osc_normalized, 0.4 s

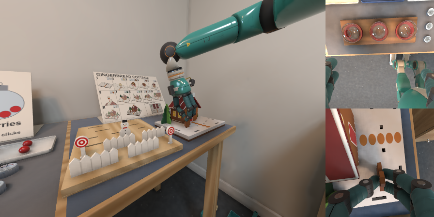R 459 -362 66, -10 -27 -96, -99 -1 11, 0, tips 0 -7 145, 12 10 146, -12 10 146. L 355 323 296, 0 0 -100, 0 -100 0, 126, tips 0 75 145, 12 -74 147, -12 -74 147. Base. Head -34 10. Camera 168 -52 171, 81 -55 -18, -56 -83 0

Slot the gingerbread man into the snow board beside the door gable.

[0.000, 0.000, -0.047, 0.000, 0.000, 0.000, 1.00, 0.000, 0.000, 0.000, 0.000, 0.000, 0.000, 0.000, 0.000, 0.000, 0.000, 0.000, 0.000, 0.000, 0.000, 0.000, -1.00, 0.000, 0.000, 0.000, 0.000, 0.000, 0.000, 0.000, 0.000, 0.000, 0.000, 0.000, 0.000, 0.000, 0.000]
